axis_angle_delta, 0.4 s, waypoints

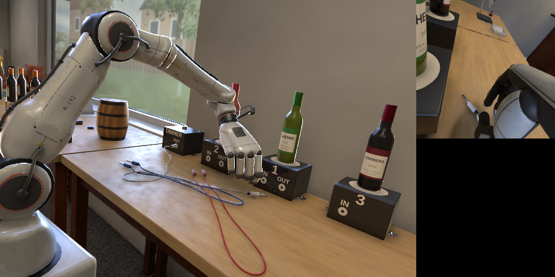R 622 -234 46, 16 -10 -98, -53 -85 -1, 4, tips 25 48 155, 25 85 157, 9 62 105, -14 57 94, -30 56 85. Base. Camera -134 -574 348, 81 55 -21, 58 -80 13

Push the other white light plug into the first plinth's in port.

position: 0.7 -1.7 -0.6; rotation: -0.06 -0.01 -1.00 15.6; thumb: 0.0 0.0 0.0; index: 0.0 0.0 0.0; middle: 0.0 0.0 0.0; ring: 0.0 0.0 0.0; little: 0.0 0.0 0.0
base: 0.0 0.0 0.0
